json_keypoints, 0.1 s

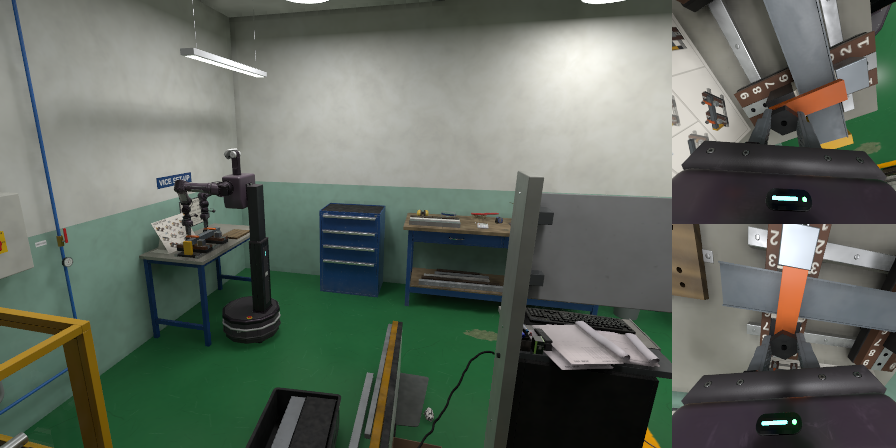R 464 -106 175, 0 0 -100, -23 97 0, 34. L 467 154 175, 0 0 -100, -88 48 0, 34. Base. Camera -1499 2828 1052, 23 -94 -25, -97 -24 0
{"right": {"points": [464.0, -106.1, 294.7, 470.1, -132.2, 174.7, 457.6, -79.9, 174.7]}, "left": {"points": [466.5, 154.5, 294.7, 443.0, 167.4, 174.7, 490.2, 141.5, 174.7]}, "base": [0.0, 0.0, 0.000]}

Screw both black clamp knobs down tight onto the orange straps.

{"right": {"points": [464.5, -106.2, 293.9, 466.4, -140.5, 173.9, 461.9, -71.9, 173.9]}, "left": {"points": [466.9, 154.3, 293.9, 440.0, 175.7, 173.9, 493.8, 132.8, 173.9]}, "base": [0.1, -0.2, 0.000]}
